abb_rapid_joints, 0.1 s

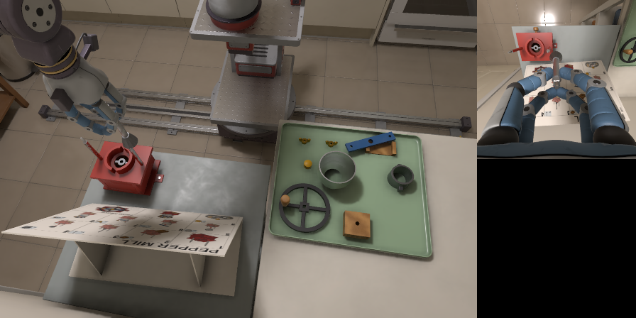R joints 13 27 83 1 69 -104, 819 -128 332, 0 2 -100, -1 100 2, 6, tips 19 -11 146, 18 11 147, -18 6 145, -18 -5 145. Torso joints 492. Base. Camera 1119 217 832, -45 -14 -88, -17 98 -7
MoveAbsJ [12.8,27.4,83.5,1.0,69.5,-104.0], vmax, fine, tool0;
g_MoveTo 6.1;
Set_thumb [18.6,-10.8,146.5];
Set_index [18.4,11.4,146.5];
Set_middle [-18.4,5.6,145.3];
Set_ring [-18.4,-4.8,145.5];
Set_torso [491.5];
Set_base [0.0,0.0,0.0];

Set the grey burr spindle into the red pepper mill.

MoveAbsJ [17.0,29.0,83.1,0.7,68.3,-108.1], vmax, fine, tool0;
g_MoveTo 0.0;
Set_thumb [18.6,4.4,139.5];
Set_index [18.4,-10.9,135.7];
Set_middle [-18.4,-12.4,135.2];
Set_ring [-18.4,13.3,135.3];
Set_base [0.0,0.2,0.0];
